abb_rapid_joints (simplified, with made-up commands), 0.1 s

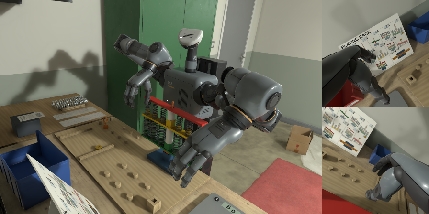R joints 121 39 -78 112 86 -85 100, 465 135 1176, 1 5 -100, 100 3 1, 52, tips 17 12 124, 27 81 125, 6 81 125, -13 40 66. L joints 36 88 -1 78 98 -85 6, 560 533 1173, 0 -26 -97, -100 1 0, 96, tips 17 13 122, 29 -106 123, 6 -107 125, -18 -107 121. Torso joints 618. Camera 898 808 1486, -59 -72 -38, -79 61 6
T_ROB_R: MoveAbsJ [121.1,39.1,-77.6,111.7,86.3,-84.5,100.1], v10, fine, tool0;
T_ROB_R: g_MoveTo 52.3;
T_ROB_R: Set_thumb [16.8,12.3,123.6];
T_ROB_R: Set_index [26.7,81.2,124.7];
T_ROB_R: Set_middle [5.6,81.0,125.1];
T_ROB_R: Set_ring [-13.1,40.4,66.5];
T_ROB_L: MoveAbsJ [36.0,88.1,-1.3,78.3,97.7,-85.0,6.0], v10, fine, tool0;
T_ROB_L: g_MoveTo 96.0;
T_ROB_L: Set_thumb [16.9,12.7,121.9];
T_ROB_L: Set_index [29.1,-106.0,123.5];
T_ROB_L: Set_middle [5.6,-106.9,124.6];
T_ROB_L: Set_ring [-18.0,-107.0,121.0];
Set_torso [617.7];

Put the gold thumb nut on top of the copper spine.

T_ROB_R: MoveAbsJ [116.4,43.5,-81.2,116.5,80.9,-80.3,101.3], v300, fine, tool0;
T_ROB_R: g_MoveTo 51.9;
T_ROB_R: Set_thumb [16.8,12.9,123.6];
T_ROB_R: Set_index [26.7,81.3,124.7];
T_ROB_R: Set_ring [-13.3,40.3,65.8];
T_ROB_L: MoveAbsJ [36.2,88.1,-1.4,78.2,97.7,-85.1,6.0], v10, fine, tool0;
